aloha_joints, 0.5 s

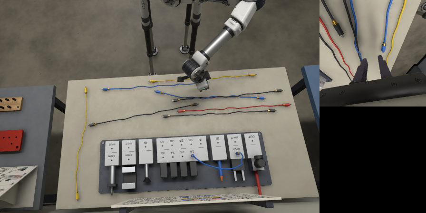R joints -66 109 104 123 91 90 23, 623 140 76, -7 39 -92, -98 -20 -1, 28. Torso joints 619. Base. Camera 1088 -66 1110, -33 -3 -94, 5 100 -4
[-1.158, 1.903, 1.813, 2.154, 1.590, 1.563, 0.404, 0.25, 0.619, 0.000, 0.000, 0.000]

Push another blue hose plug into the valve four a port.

[-1.118, 1.915, 1.931, 2.324, 1.788, 1.643, 0.374, 0.25, 0.618, 0.000, 0.000, 0.000]
